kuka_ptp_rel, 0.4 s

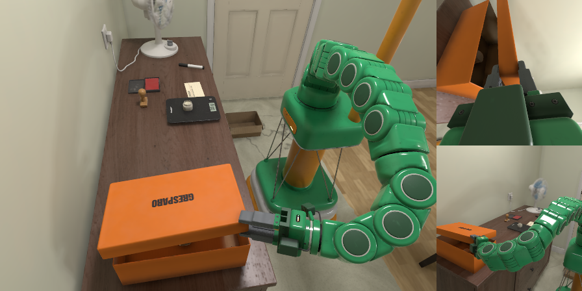R joints -56 23 -15 11 -64 33 32, 542 629 186, 89 -43 -15, 9 -16 98, 35. Camera 680 931 734, -15 -70 -69, -98 17 4

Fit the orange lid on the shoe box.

PTP_REL {A1 0.31, A2 0.46, A3 -0.35, A4 -0.14, A5 0.01, A6 0.11, A7 0.94}
GRIP(0.0)
